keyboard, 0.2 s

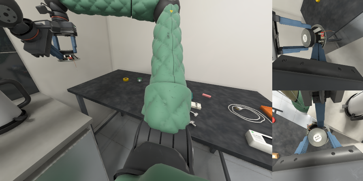R -351 43 502, 4 97 -24, -98 -1 -21, 63. L -360 62 454, -4 66 75, 9 75 -65, 0. Camera 378, 0 48 88, 100 -1 0

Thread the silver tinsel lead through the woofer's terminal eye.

R> x10 L> d1 z4
